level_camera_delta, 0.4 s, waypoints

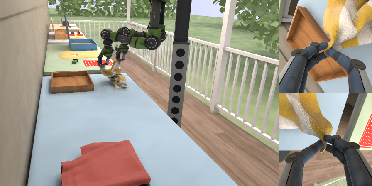R -155 432 2017, -35 87 36, -58 -50 64, 0, tips 0 -11 144, 12 3 146, -12 4 146. L -279 432 1832, -46 84 28, 71 54 -45, 0, tips 0 10 144, 12 -3 146, -12 -1 145. Base. Camera 598, 1 34 94, 100 -4 0

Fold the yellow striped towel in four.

R488468500512477513500t500532479i500475485m500474484 L501467480507491513500t500470481i500525485m500524485
